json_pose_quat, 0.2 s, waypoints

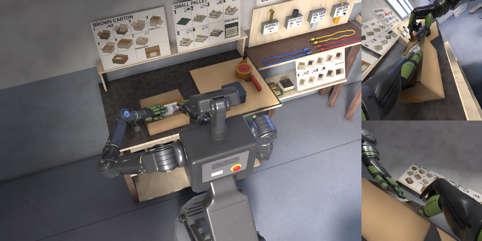R 477 36 139, 77 42 -48, 44 20 88, 7, tips 13 31 124, 15 62 125, 7 44 74, -10 40 66, -22 39 59. L 485 194 63, 11 -26 -96, -27 92 -28, 32, tips 56 -104 74, 27 -146 93, 5 -156 98, -18 -146 95, -40 -124 85. Base. Camera -690 320 1481, 62 -15 -77, -31 -95 -6
{"right": {"position": [0.477, 0.036, 0.139], "rotation": [0.254, 0.450, 0.733, 0.442], "gripper": 0.007, "thumb": [0.013, 0.031, 0.124], "index": [0.015, 0.062, 0.125], "middle": [0.007, 0.044, 0.074], "ring": [-0.010, 0.040, 0.066], "little": [-0.022, 0.039, 0.059]}, "left": {"position": [0.485, 0.194, 0.063], "rotation": [0.034, -0.144, 0.980, -0.136], "gripper": 0.032, "thumb": [0.056, -0.104, 0.074], "index": [0.027, -0.146, 0.093], "middle": [0.005, -0.156, 0.098], "ring": [-0.018, -0.146, 0.095], "little": [-0.040, -0.124, 0.085]}, "base": [0.000, 0.000, 0.000]}

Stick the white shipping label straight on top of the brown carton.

{"right": {"position": [0.473, 0.029, 0.141], "rotation": [0.254, 0.452, 0.733, 0.440], "gripper": 0.005, "thumb": [0.010, 0.033, 0.123], "index": [0.016, 0.062, 0.125], "middle": [0.006, 0.044, 0.073], "little": [-0.021, 0.039, 0.058]}, "left": {"position": [0.483, 0.199, 0.053], "rotation": [0.022, -0.149, 0.982, -0.116], "gripper": 0.018, "thumb": [0.055, -0.104, 0.074], "index": [0.027, -0.142, 0.098], "middle": [0.001, -0.141, 0.113], "ring": [-0.018, -0.141, 0.100], "little": [-0.040, -0.123, 0.085]}}
